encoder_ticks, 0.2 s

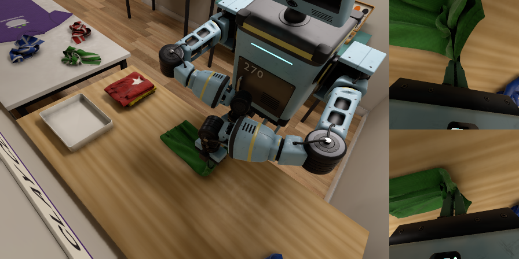R joints 95 9 -101 115 -117 81 110, 326 46 128, 17 11 -98, -1 99 11, 5. L joints 99 15 -100 88 86 -85 -107, 457 55 128, -7 11 -99, 0 99 11, 3. Torso joints 482. Base. Camera 843 240 844, -51 -37 -78, -68 72 10
3124,2152,903,3359,721,2966,3296,5,3177,2223,911,3044,3031,1079,833,3,482,0,0,2048

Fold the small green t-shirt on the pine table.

3137,2210,920,3420,727,2963,3295,0,3192,2174,923,3010,3051,1041,846,6,482,0,0,2048
